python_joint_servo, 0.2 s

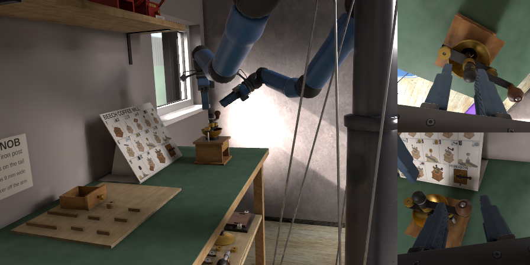R joints 8 38 66 55 -82 111, 728 -126 1049, 38 77 -52, 90 -44 0, 46. L joints -19 55 54 2 -109 -105, 674 6 1051, -1 -3 -100, 83 -56 1, 34. Torso joints 725. Base. Camera -627 824 1219, 85 -50 -18, -52 -85 -6
right.servo_j([0.142, 0.665, 1.145, 0.961, -1.438, 1.939])
right.gripper.move(0.046)
left.servo_j([-0.326, 0.953, 0.940, 0.035, -1.895, -1.835])
left.gripper.move(0.034)
torso.move(0.725)
base.move(0.000, 0.000, 0.000)

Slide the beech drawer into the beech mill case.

right.servo_j([0.164, 0.575, 1.367, 0.871, -1.443, 2.118])
left.servo_j([-0.266, 0.906, 1.015, 0.070, -1.926, -1.715])
left.gripper.move(0.037)
